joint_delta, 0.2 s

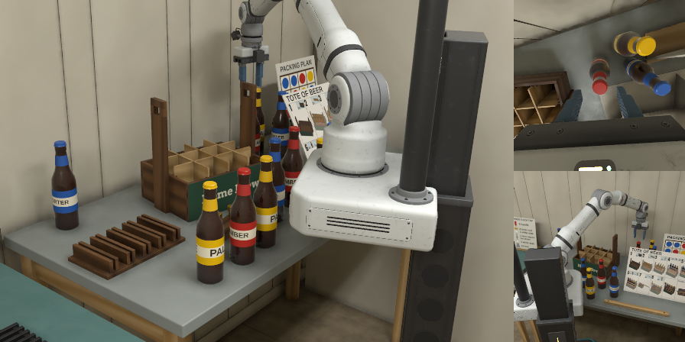R joints 55 50 65 0 65 -21, 453 -557 271, 0 0 -100, -55 -83 0, 56. Torso joints 602. Base. Camera -62 1393 733, 23 -91 -35, -97 -25 2

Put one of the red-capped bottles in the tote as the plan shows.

R500501505500494500500 B500500500
